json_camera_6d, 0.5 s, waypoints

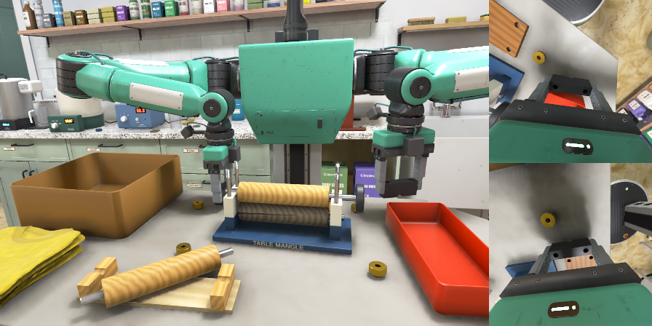R -52 68 818, 5 95 29, 27 -30 92, 74. L 330 48 712, 5 95 30, 99 -9 13, 74. Base. Camera 334, -5 -96 -29
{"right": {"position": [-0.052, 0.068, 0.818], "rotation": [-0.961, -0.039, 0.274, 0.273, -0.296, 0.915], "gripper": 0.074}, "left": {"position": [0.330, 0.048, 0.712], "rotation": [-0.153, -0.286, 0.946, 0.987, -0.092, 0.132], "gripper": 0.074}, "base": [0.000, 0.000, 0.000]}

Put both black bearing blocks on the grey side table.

{"right": {"position": [-0.051, 0.086, 0.823], "rotation": [-0.960, -0.040, 0.278, 0.277, -0.292, 0.915], "gripper": 0.063}, "left": {"position": [0.339, 0.090, 0.729], "rotation": [-0.108, -0.287, 0.952, 0.993, -0.081, 0.089], "gripper": 0.063}, "base": [0.000, 0.000, 0.000]}
